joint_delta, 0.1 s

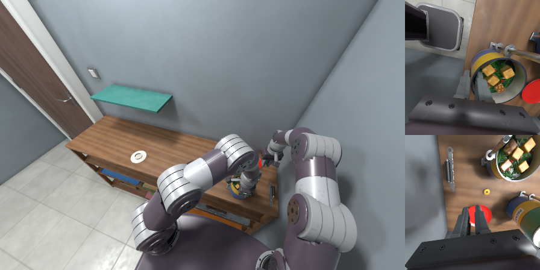R joints 0 43 18 74 0 45 -14, 544 -189 180, 1 1 -100, -24 97 0, 16. L joints -42 39 28 88 -2 25 -44, 367 -85 109, 2 0 -100, 100 3 2, 16. Torso joints 784. Base. Camera 20 24 862, 66 22 -71, 31 -95 0

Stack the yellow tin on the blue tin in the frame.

R495493506509496487497500 L501496500503501502498500 B500500500
